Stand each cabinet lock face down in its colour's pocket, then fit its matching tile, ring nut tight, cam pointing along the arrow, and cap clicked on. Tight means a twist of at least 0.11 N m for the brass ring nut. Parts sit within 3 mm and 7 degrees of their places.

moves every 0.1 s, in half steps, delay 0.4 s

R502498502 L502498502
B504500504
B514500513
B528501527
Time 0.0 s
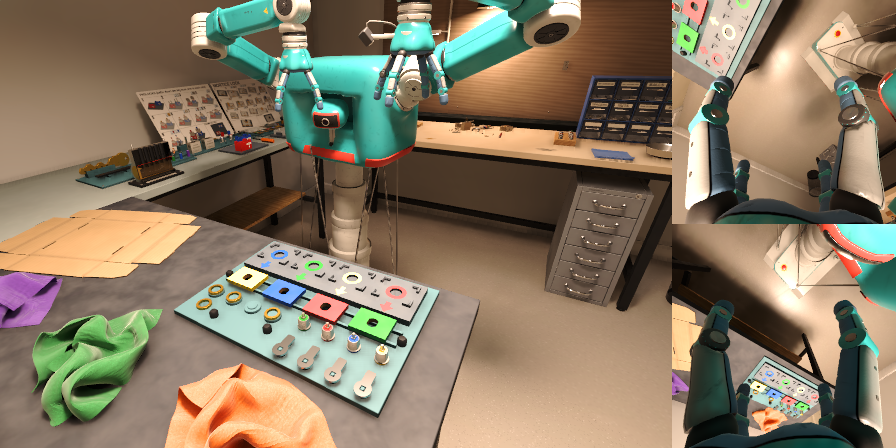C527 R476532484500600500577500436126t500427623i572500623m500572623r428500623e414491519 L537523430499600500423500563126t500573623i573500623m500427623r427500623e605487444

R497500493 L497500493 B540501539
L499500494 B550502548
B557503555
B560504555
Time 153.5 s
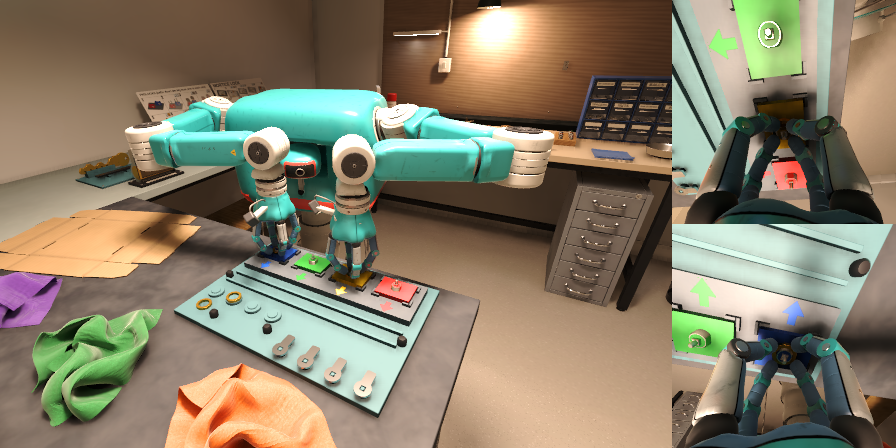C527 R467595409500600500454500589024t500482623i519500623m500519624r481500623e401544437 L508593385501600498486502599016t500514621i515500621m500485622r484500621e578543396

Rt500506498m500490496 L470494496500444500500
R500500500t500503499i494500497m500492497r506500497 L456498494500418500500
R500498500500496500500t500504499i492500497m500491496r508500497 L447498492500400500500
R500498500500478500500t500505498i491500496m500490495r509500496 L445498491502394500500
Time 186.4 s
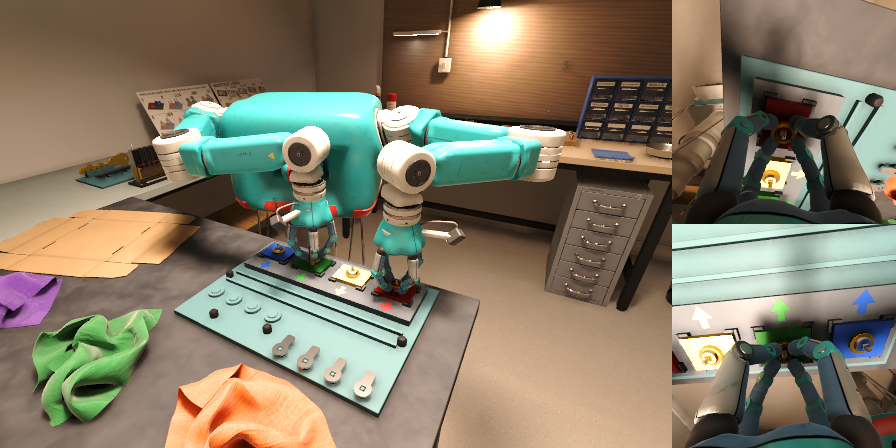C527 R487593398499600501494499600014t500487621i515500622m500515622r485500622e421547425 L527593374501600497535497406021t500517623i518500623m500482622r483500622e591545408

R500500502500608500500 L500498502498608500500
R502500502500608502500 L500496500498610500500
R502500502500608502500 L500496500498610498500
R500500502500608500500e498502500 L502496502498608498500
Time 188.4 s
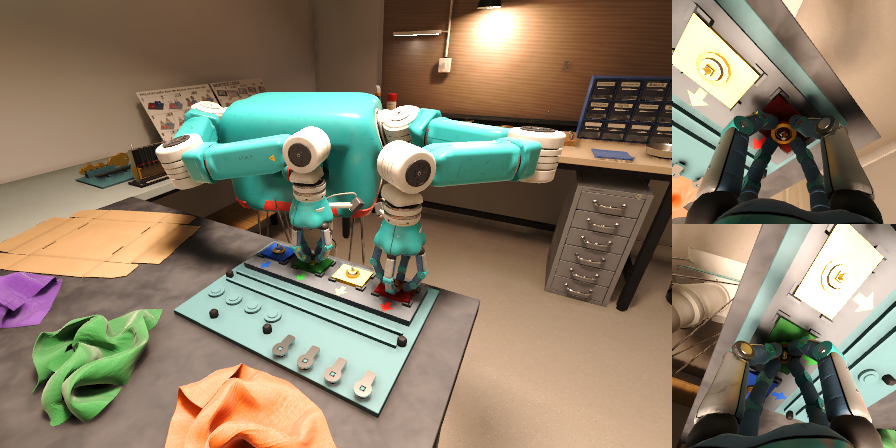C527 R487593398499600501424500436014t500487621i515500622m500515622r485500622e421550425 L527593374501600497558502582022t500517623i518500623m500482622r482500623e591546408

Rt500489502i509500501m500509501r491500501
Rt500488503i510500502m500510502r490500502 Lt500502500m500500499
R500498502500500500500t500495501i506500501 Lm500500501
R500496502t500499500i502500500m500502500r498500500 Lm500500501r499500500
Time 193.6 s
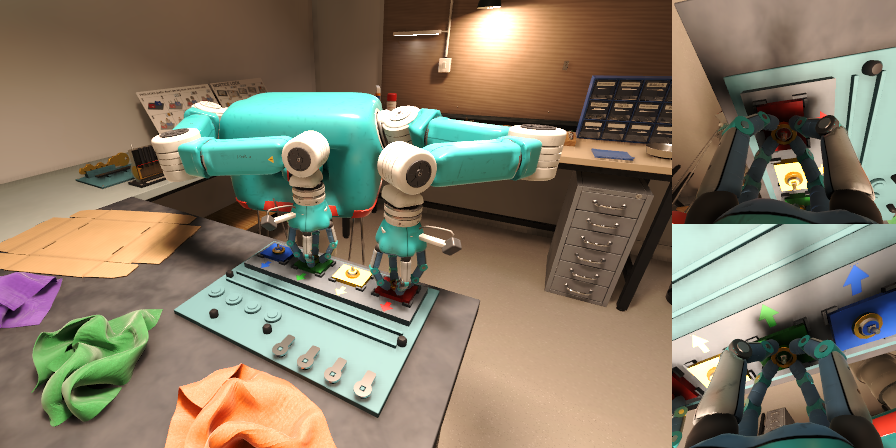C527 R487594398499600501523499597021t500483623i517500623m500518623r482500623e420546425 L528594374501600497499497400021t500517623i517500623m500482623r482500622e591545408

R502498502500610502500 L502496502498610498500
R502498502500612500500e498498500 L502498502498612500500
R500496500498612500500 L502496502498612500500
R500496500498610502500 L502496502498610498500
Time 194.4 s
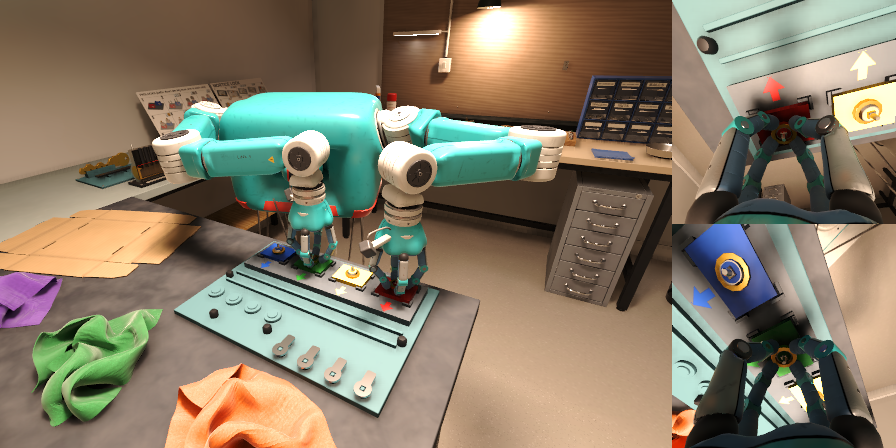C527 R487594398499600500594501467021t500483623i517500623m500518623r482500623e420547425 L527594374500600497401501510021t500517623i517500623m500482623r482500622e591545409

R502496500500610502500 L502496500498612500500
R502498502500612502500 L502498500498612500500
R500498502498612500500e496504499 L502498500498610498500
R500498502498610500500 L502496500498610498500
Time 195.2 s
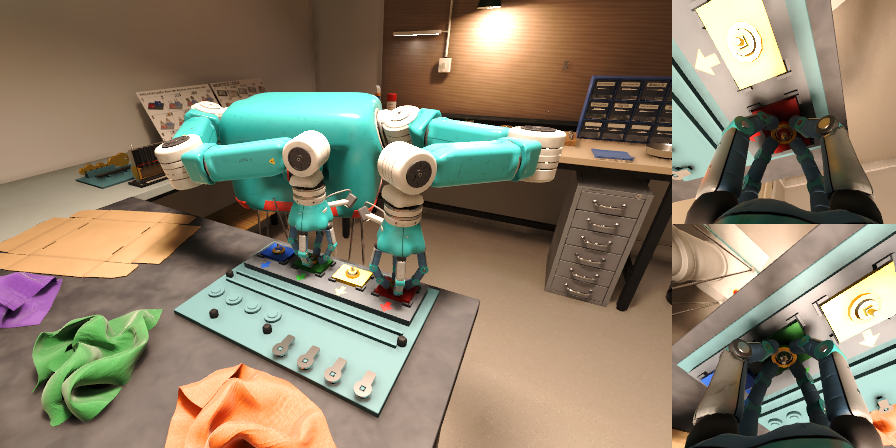C527 R487594398499600501458500409021t500483623i517500623m500518623r482500623e421550425 L527594374501600497520503598021t500517623i517500623m500482623r482500622e591546408

R500498502498602502500t500499500i501500500m500501500r499500500 L500498502498522498500t500503499i503500499m500497499r497500499
R500496502500564500500t500498500i502500500m500502500r498500500 L500498502t500504499i503500499m500497499r497500499
R500496502500524500500t500497500i503500500m500503500r497500500 Lt500503500r498500500
Rt500497500i503500500m500503500r497500500 Li502500500m500499500
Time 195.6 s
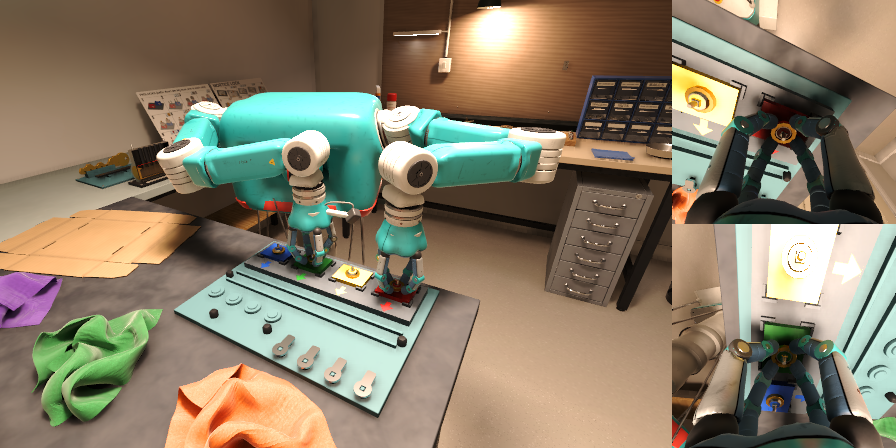C527 R487594398499600501404499471022t500483623i517500623m500518623r482500623e421553426 L528594374500600497582501557024t500518623i519500624m500480624r481500623e591546408

L500496502r499500501
R502498500i502500500 Lt500501500
Rt500499500m500501500
R502498502500474500500i501500500e496492499
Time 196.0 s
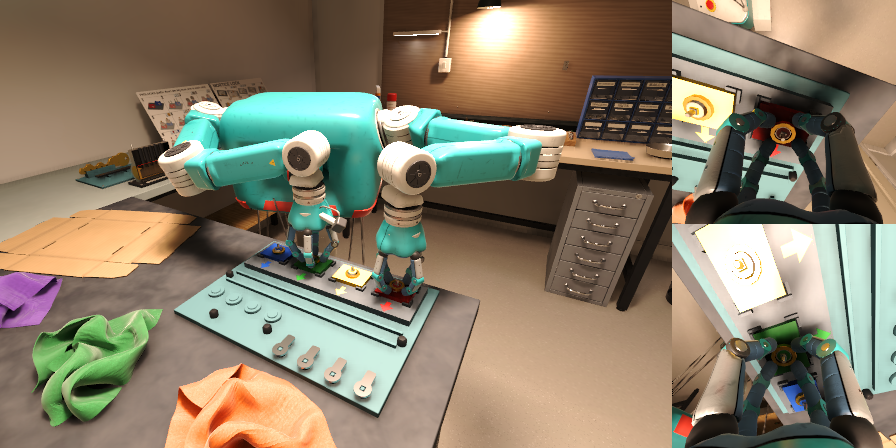C527 R487594398499600501400499510028t500480623i520500623m500520623r479500623e422554426 L528594374501600497584501554031t500522623i522500623m500477623r478500622e591545408

R500496502500430500500i501500500 Lm500499500r499500500
R500496502500400500500t500499500 L500496502500476502500i501500500
R500498502500390498500 L500496502502432502500
R502498502502390498500 L502496502502402500500
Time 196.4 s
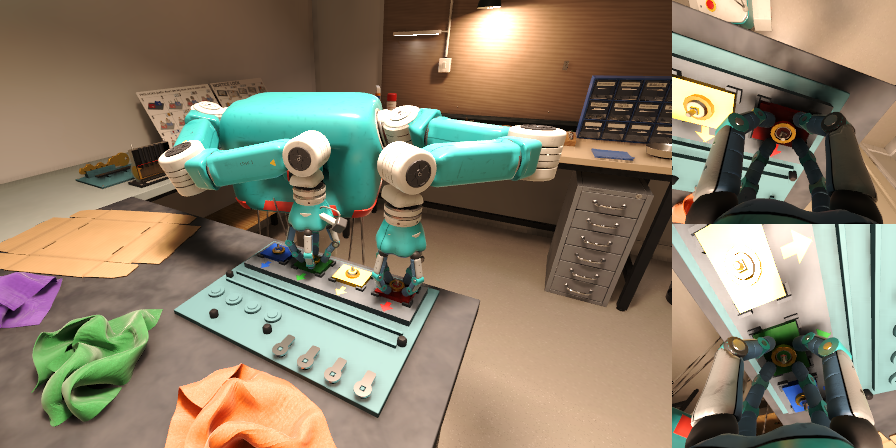C527 R487594398499600501400499507031t500478623i522500623m500522624r477500623e422554426 L528594374501600497584501554032t500523623i522500623m500477623r477500623e591545408

R502498502502390500500 L500498502502392500500
R502496502500390500500e500486498 L500498502500390502500
R500496500500390500500 L502496502500390502500
R500496502500390500500 L502496502502390502500
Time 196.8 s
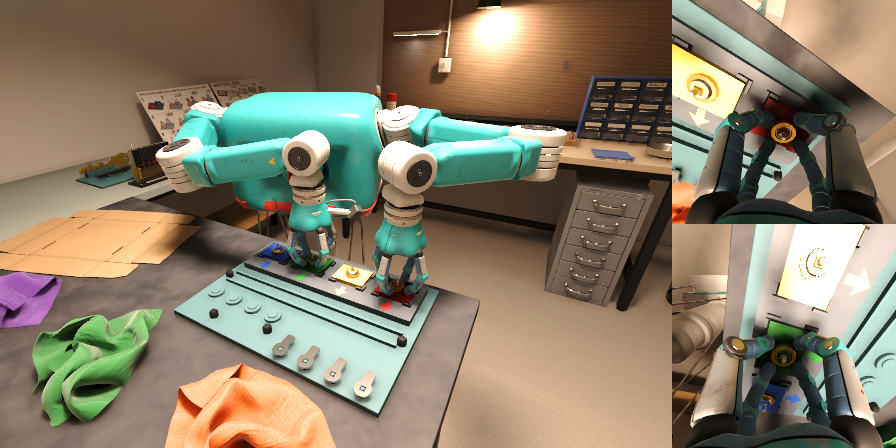C527 R487594398499600501421500438032t500477624i523500623m500523624r477500623e421552425 L528594374501600497562502579033t500523623i523500623m500477623r477500623e591545408

R502498502502388498500 L500498500502390502500
R500498500502388498500 L500496500502390500500
R500498500500390500500 L500496502502390500500
R500496502500390500500e498490500 L500496502500390500500
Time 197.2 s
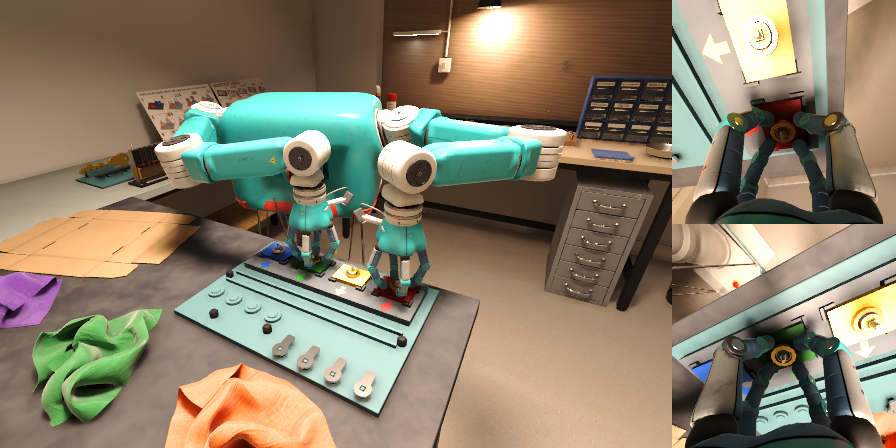C527 R487594398499600501492500400033t500477624i523500623m500523624r477500623e421550425 L528593374501600497484503599033t500523623i523500623m500477623r477500623e591545408

R502496502500388500500 L502498502500390502500
R500496502500390500500 L500496502500390502500
R502498502502390498500 L500496502502390500500
R500498502502390498500 L500496502502390500500
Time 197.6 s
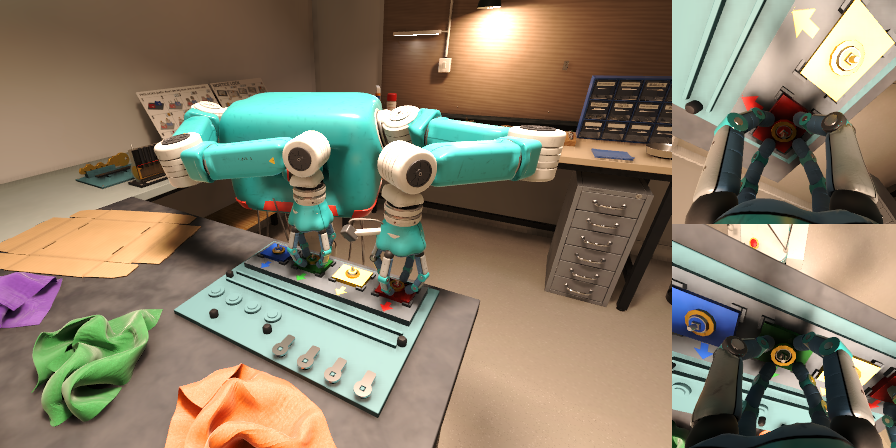C527 R487595398499600501569501428033t500477624i523500623m500523624r477500623e421549425 L528593374501600497416502555033t500523623i523500623m500477623r477500623e591545408

R502498502500390500500 L502498502500388502500
R502498502500388500500e500490500 L502496502500388502500
R502496502500388500500 L500496502502390502500
R498496500500390500500 L500496502502390500500
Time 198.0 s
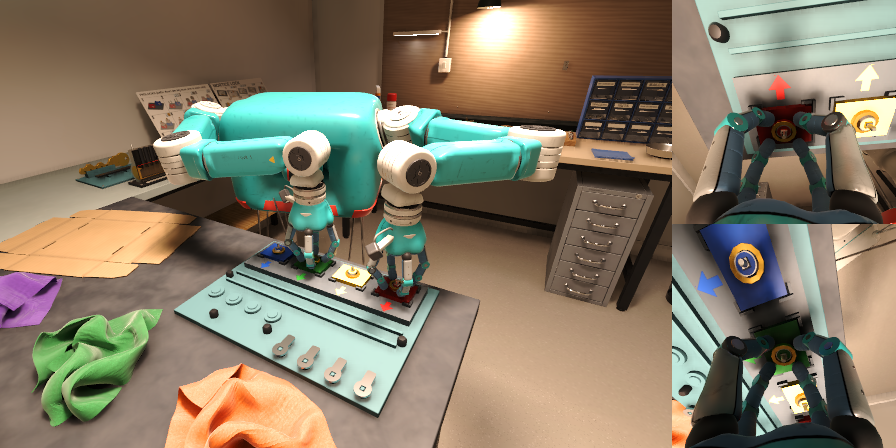C527 R487594398499600501600501503033t500477624i523500623m500523624r477500623e421548425 L527593374501600497403500475033t500523623i523500623m500477623r477500623e591545408

R500498500500390498500 L500498502502390500500e500490500
R502498502500390498500 L500498502500390500500
R502496502500390500500 L500496502500390502500
R502496502500388500500 L500496502502390502500
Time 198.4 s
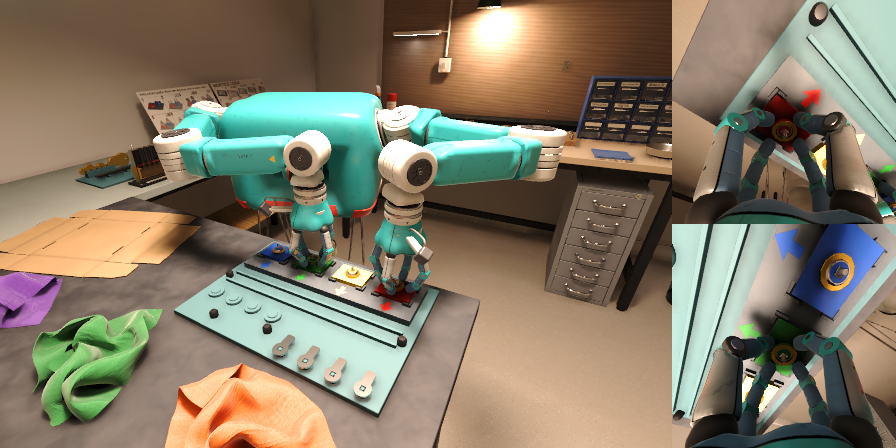C527 R487594398499600501565500576033t500477624i523500623m500523624r477500623e421546425 L527593374500600497453498412033t500523623i523500623m500477623r477500623e591545408

R502498502500388500500 L500496500502390502500
R500498502500390500500e498492500 L500496500500390500500
R500498502502390500500 L500498502500390500500
R500498502502414500500t500506500i495500500m500494500r505500500 L500498502502414500500t500496500i496500500m500504500r505500500
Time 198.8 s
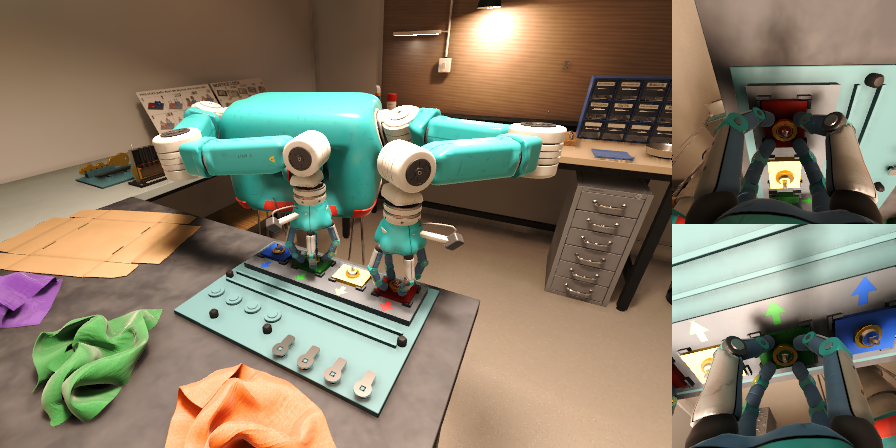C527 R487594398499600501488499599033t500477624i523500623m500523624r477500623e421546425 L527593374501600497534497406033t500523623i523500623m500477623r477500623e591544408

R500500502500458500500 L500498502502460500500
Rt500506500i495500500m500494500r505500500 L500498502500490500500t500496500m500504500r505500500
Rt500506500i494500500m500499500r506500500 L502498502t500496500i496500500m500504500r505500500
Rt500504498i495500498m500494497r504500498 Lt500499500i496500500m500504500r503500500
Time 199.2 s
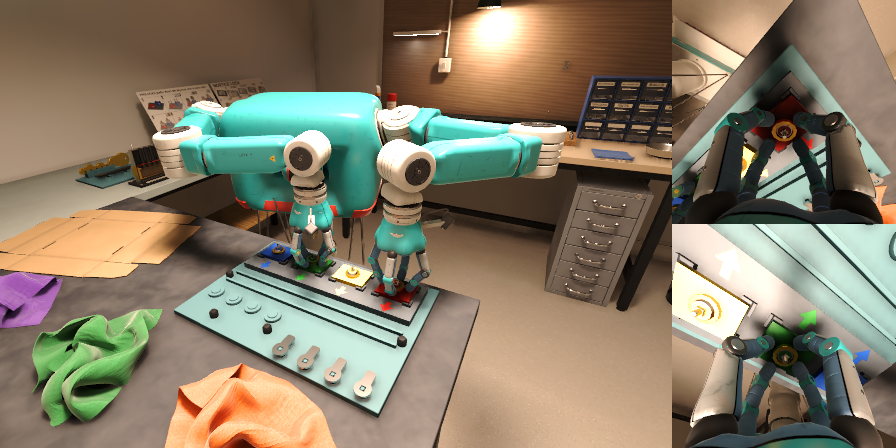C527 R487594398499600501419498559032t500477624i523500623m500523624r477500623e421545425 L527593374501600497591498460033t500523623i523500623m500477623r477500623e591544408

Rt500510495i487500494m500485493r513500494 Lt500501500i498500500m500499500r500500499
Rt500515491i479500488m500477487r520500488 Lt500494497i492500496m500508496r510500495
R502498500500524500500t500517491i477500487m500475486r523500487 L500498502500524500500t500488494i485500492m500516492r518500491
R502496500500570500500t500516491r522500487 L500498502498568500500i485500492
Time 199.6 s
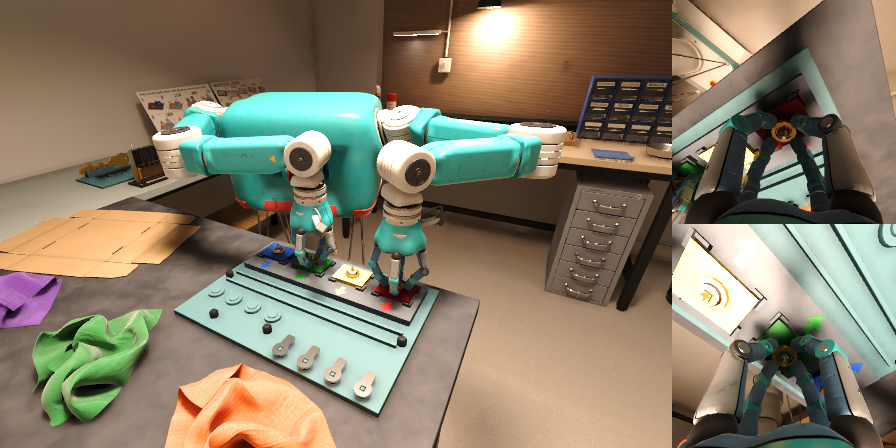C527 R487595398499600501414499550024t500482624i519500624m500520624r482500624e421545425 L528593374501600497595498469025t500519623i519500623m500480623r481500624e591544408

R502496502498600500500i478500487 L500498502498600500500
R500498502498608500500e496502499 L502502500500610498500t500496498i490500496m500509496r510500495
R500498502500610500500r521500488 L502502500500612498500t500495498i489500495m500510495r512500494
R502496500500612500500 L502502502498612498500t500494497i488500494m500511494r513500493
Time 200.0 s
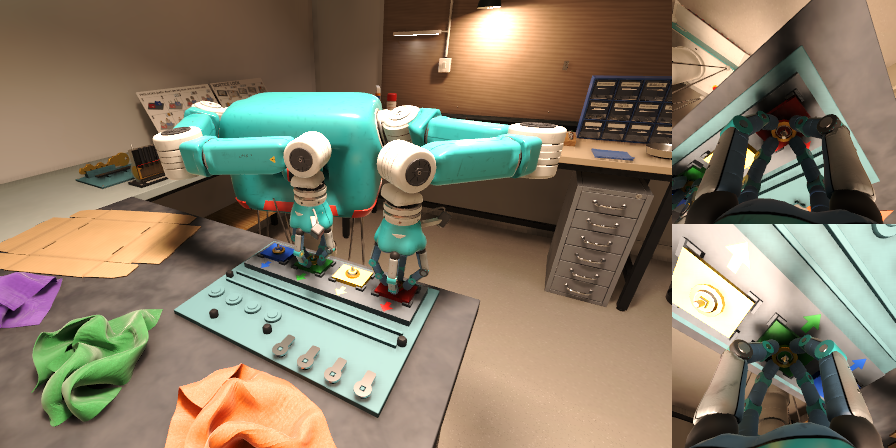C527 R487595398499600501422498562021t500483623i518500623m500518623r483500623e421546425 L527593374501600497590498456018t500516621i516500622m500484621r485500622e591544408

R502496500500612502500 L502502502498610500500t500493497i487500493m500513494r514500493
R502496502500610502500e502498500 L502502502500610500500t500492496i485500492m500514493r515500492
R502496502498610500500 L502502500500612498500i484500492m500515492r517500491e500496500
R500496502498612500500 L502502500498612498500t500491495i483500491m500516491r518500490
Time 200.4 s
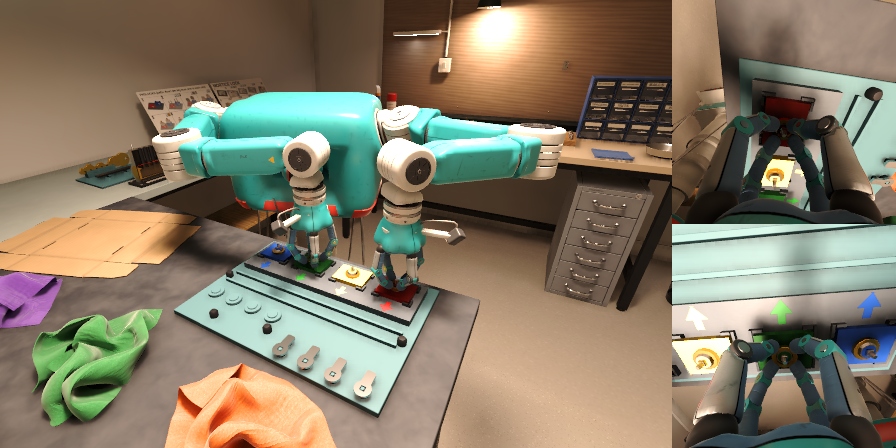C527 R487595398499600501492499600021t500483623i518500623m500518623r483500623e420546425 L527593374501600497529497404015t500513621i516500621m500485621r485500622e591544408

R502498502500612500500 L502502502498612500500t500490494i482500490m500517490r519500489
R502498500500610502500 L502502500498612500500
R502498500500610502500 L500502500498610498500
R502498500500610500500e500502500 L500502500498610498500
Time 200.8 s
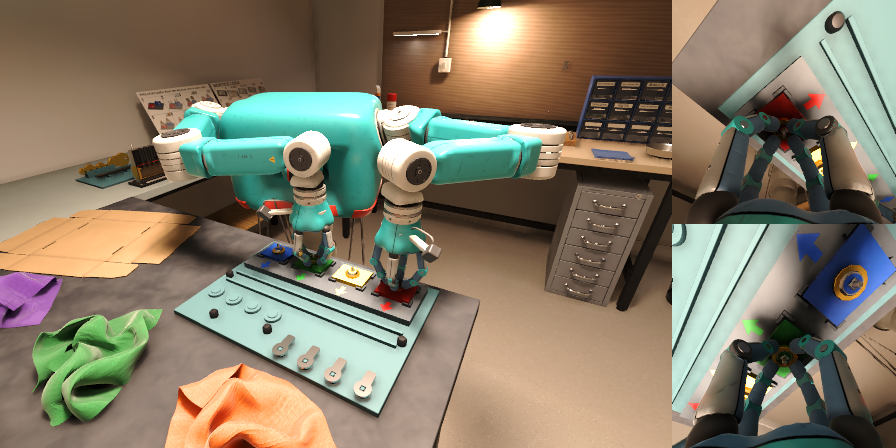C527 R487595398499600500569500573021t500483623i518500623m500518623r483500623e421546425 L527593374501600497449498414015t500513621i516500622m500485621r485500622e591544408

R502498500498610500500 L500502500498612500500
R502498500498612500500 L500502502498612500500
R502498500500612500500 L500502502498610498500
R502498500500610500500 L500502502500610498500e500494500
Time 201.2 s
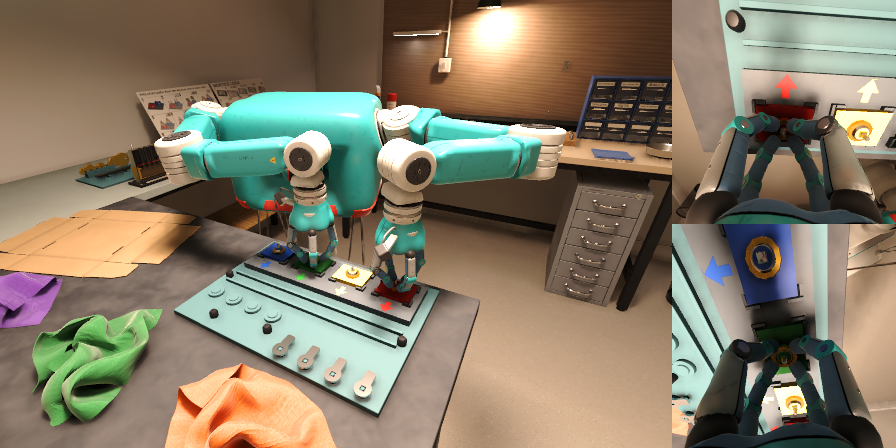C527 R487595398499600501600501498021t500483623i518500623m500518623r483500623e421548425 L527593374501600497402500479015t500513621i516500622m500485621r485500622e591545408

R502498500498610500500 L500502500500612500500
R502496500498612500500e498500500 L500502502498612500500
R502498500500612500500 L500502502498612500500
R500498500500612502500 L500502502500612498500
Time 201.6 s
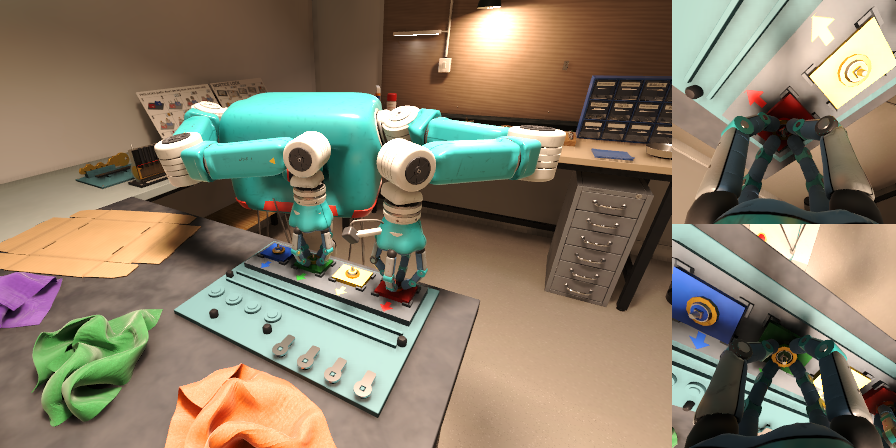C527 R487595398499600501565502424021t500483623i518500623m500517623r483500623e421549425 L527593374501600497419503558015t500513621i516500622m500485621r485500622e591545408

R502496500498612502500 L500502502500612498500
R502496500498610500500 L500502502498612500500
R500498500498610500500 L502502502498610500500t500492495i484500490m500515491r517500490
R500498500498612500500e500504500 L502502502500610498500t500499499i493500496m500507497r507500496
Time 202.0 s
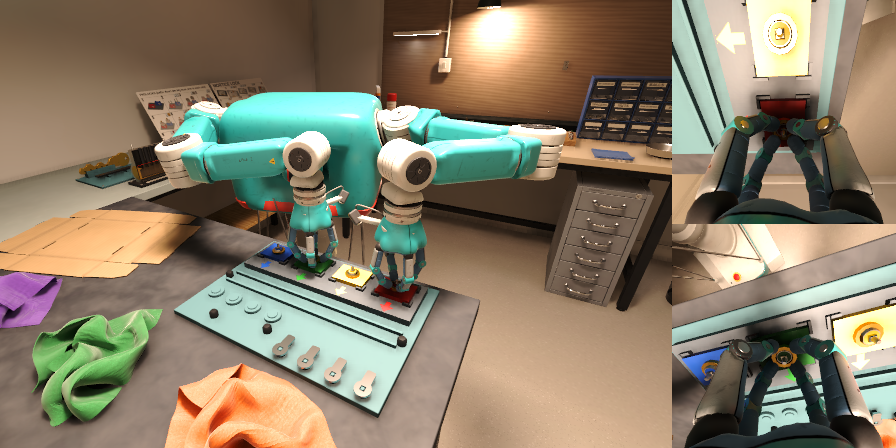C527 R487595398499600501488501401021t500483623i518500623m500518623r483500623e421550425 L527593374501600497488503599015t500513621i516500622m500485621r485500622e591545408

R502496500498612500500t500508496i488500495m500488495r511500495 L500502502500586498500t500507502i503500501m500496501r496500501
R502496500500610500500t500499500i499500500m500499500r501500500 L502502502500544500500t500510503i507500502m500492502r492500502
R502498500500586500500t500498500i501500500m500501500r499500500 L502500502t500511503i509500502m500490502r490500502
R500498500500542502500t500497500i503500500m500502500r498500500 Lt500510503i509500502m500493502r490500502
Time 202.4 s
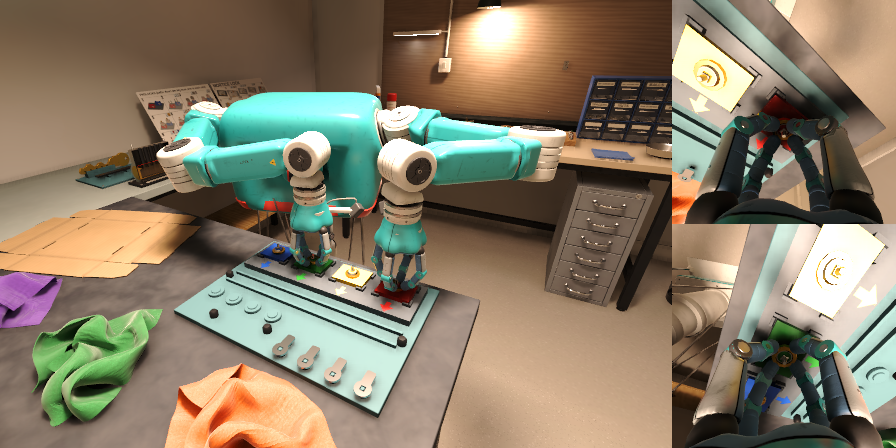C527 R487595398499600501418500442021t500483623i518500623m500518623r483500623e422552425 L527593374501600496566502576015t500513621i516500622m500485621r485500622e591545408

Rt500497499i504500499m500503499r497500499 Lt500503501i504500501r495500501
Rt500497499m500503499r497500499 Lt500499500i501500500r499500500
Rt500498500 Li499500500r501500500
Rt500498500m500502500
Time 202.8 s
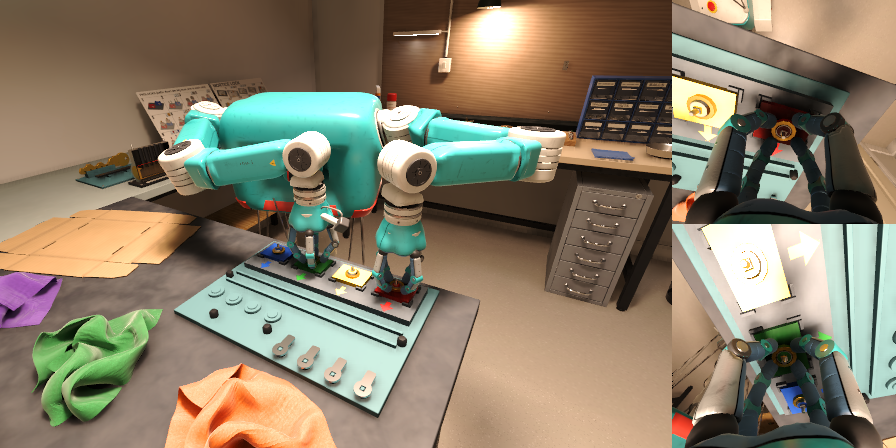C527 R487595398499600501400499508025t500481623i519500623m500520624r480500624e422553426 L527593374501600497585501553031t500523623i522500623m500478623r478500623e591546408

R502498502500476498500
R502496502500432498500t500499500
R500496502500400500500 L500498502500474500500
R500496502500390500500 L500498502500430500500
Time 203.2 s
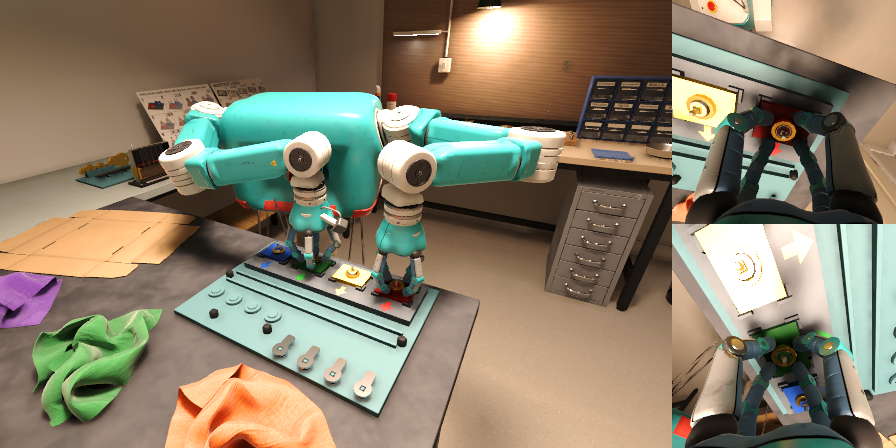C527 R487595398499600501400499509031t500478623i522500623m500522623r478500623e422553426 L527593374501600497585501553033t500523623i524500623m500476624r476500624e591546408

R500498502500390500500e496486497 L500498502500402500500
R500498502500390500500 L500496502502392502500
R500496502500390498500 L502496502502390502500e504490503
R500498502502388498500 L502496502500390502500
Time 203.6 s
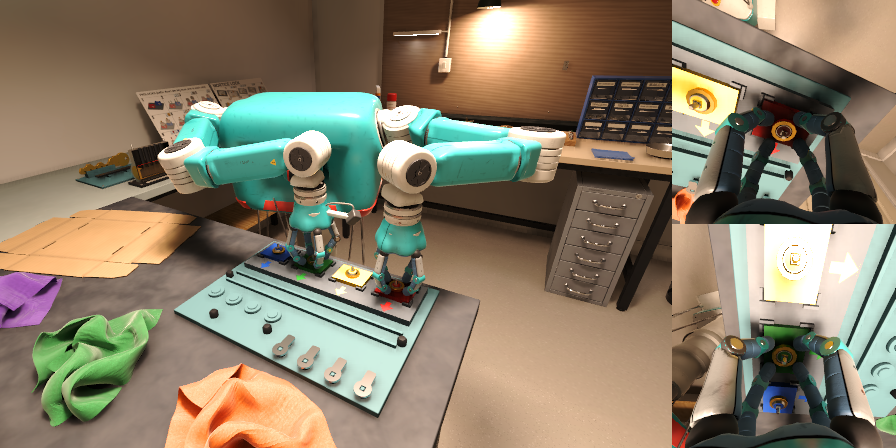C527 R487594398499600501410499456033t500477623i523500623m500523623r477500623e422553426 L527593374501600497576501565033t500523623i523500623m500476624r476500624e591546408

R500498502502388500500 L500496502500390500500
R502498502500390500500 L500498500502390502500
R502496502500390500500 L500498500502390502500
R500496502500390500500 L500498502502388502500
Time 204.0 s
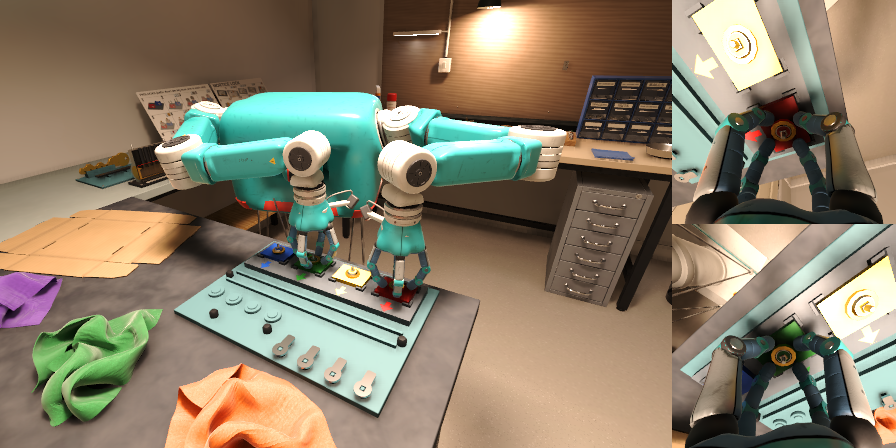C527 R487594398499600501472500404033t500477623i523500623m500523623r477500623e421550425 L528593374501600497505503600033t500523623i523500623m500476624r476500624e591545408

R500498502500390500500e496492499 L500498502500388500500
R500498502502388500500 L502498502500390500500
R500496500502388500500 L500496502500390502500
R502496502500390498500 L500496502502390502500
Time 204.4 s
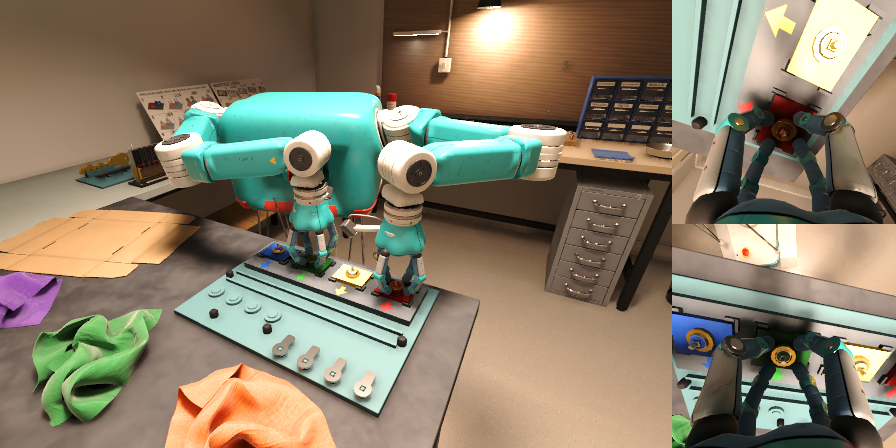C527 R487594398499600501553501415033t500477623i523500623m500523623r477500623e421549425 L527593374501600497429503571033t500523623i523500623m500476624r476500624e591545408

R502498502500390498500 L500498502502390502500
R500498502500390500500e498492500 L500498502502390500500
R500496502500390500500 L502496502500390500500
R500496502502388500500 L502496502500390500500
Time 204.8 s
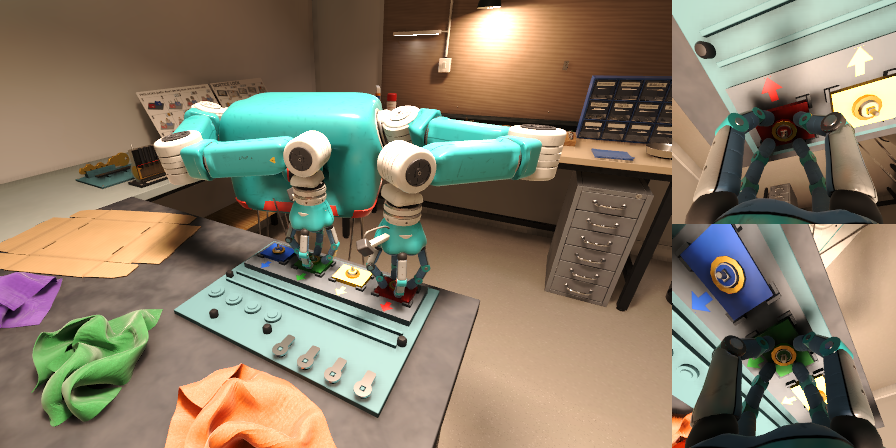C527 R487594398499600501598501482033t500477623i523500623m500523623r477500623e421548425 L527593374501600497400501495033t500523623i523500623m500476624r476500624e591545408

R502498502502388500500 L500498502500390502500
R502498502500390500500 L500498500502388502500
R500496502500390498500 L502496502502388502500
R500496502500390498500e496492499 L500496502502390500500
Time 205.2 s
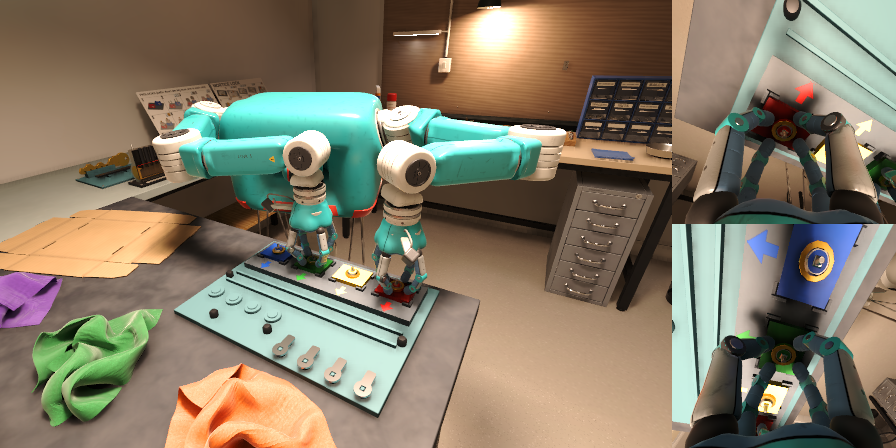C527 R487594398499600501580500561033t500477623i523500623m500523623r477500623e420547425 L527593374501600497436498423033t500523623i523500623m500476624r476500624e591545408

R500496502500388500500 L500498502500390500500
R500496500500388500500 L500498502500390500500
R500498502500390500500 L502498502502390502500e504492503
R502498502500390498500 L500496500502390502500
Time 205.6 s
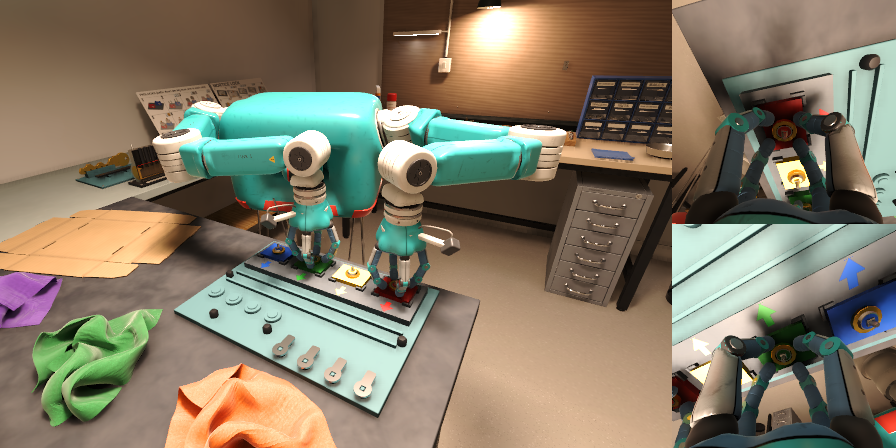C527 R487594398499600501509499600033t500477623i523500623m500523623r477500623e421547425 L528593374501600497515497401033t500523623i523500623m500476624r476500624e591545408

R502498502500414498500t500504500i496500500m500495500r504500500 L500496500500414500500t500494500i494500500m500506500r506500500
R500500502500458500500 L500500502500458500500
Lt500494500i494500500m500506500r506500500
Rt500504500i496500500m500495500r504500500 Lt500498499i494500499m500506499r506500499
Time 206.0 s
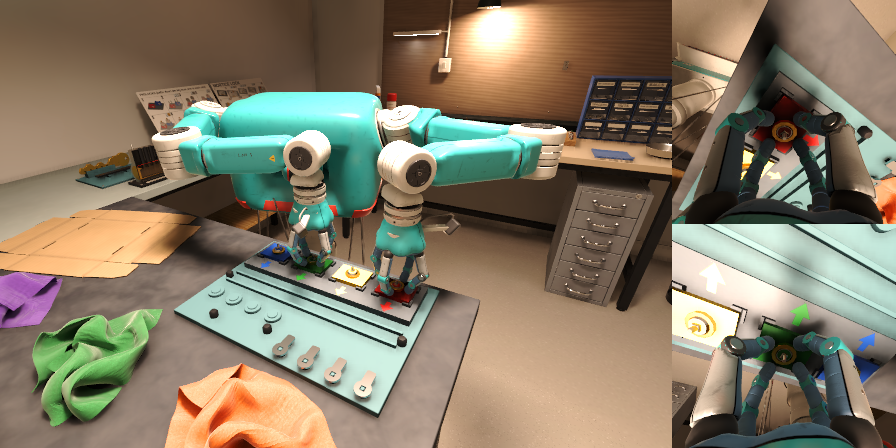C527 R487594398499600500432499573033t500477623i523500623m500523623r477500623e420545425 L528593374501600497583498444033t500523623i523500623m500476624r476500624e591544408

Rt500502500i501500500m500499500r504500500 Lt500496499i495500498m500506498r505500498
Rt500499500 Lt500490495i487500493m500514493r514500493
Rt500503498i494500498m500493497r504500498 Lt500484492i479500488m500521488r521500488
R500498500500502500500t500509496i485500494m500485493r511500494 L502498502500502500500t500483491i477500487m500524486r523500487
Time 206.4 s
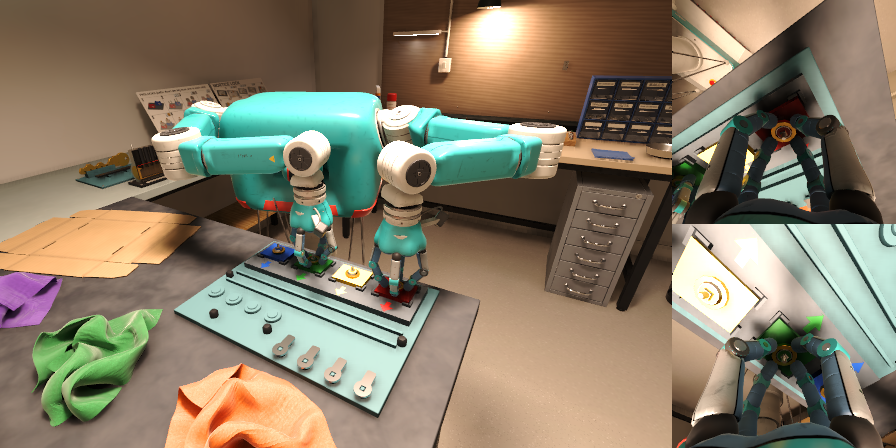C527 R487595398499600500413499550026t500480623i520500623m500519623r481500623e420546425 L527594374501600497595498470025t500518624i519500624m500480624r481500624e591544408

R500498500500534500500t500512494i483500492m500482491r514500492 L500498502500534500500
R502498500500578500500t500511495i485500493m500484492r514500493 L502504502500578498500t500489494i481500489m500519489r519500489
R502502502500604500500t500506497i491500495m500490495r509500496e498500500 L502504502498604498500t500488493i480500488
R502502500500610500500t500504498i489500495m500489494r510500495 L502504500498610498500
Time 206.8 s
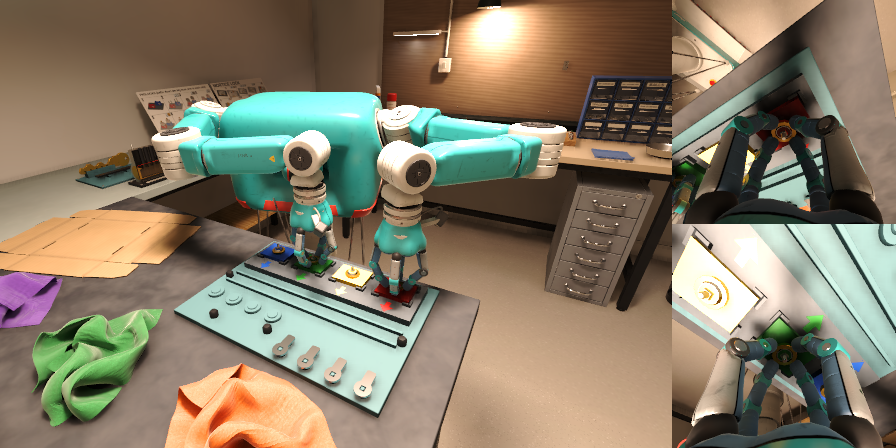C527 R487595398499600500414499551024t500481623i520500623m500518623r482500623e420546425 L527593374501600497595498470020t500517623i517500623m500483623r484500622e591544408

R502502500500610502500t500505498m500488494r511500495 L502504500500612498500
R500502500500612502500t500506497i487500494m500486493r512500494 L502504500500612498500
R500502500500612500500t500507497i486500493m500485492r514500493 L502504500500612500500
R500502502500612500500t500508496i485500492m500484491r515500492e498502500 L502502500498612500500
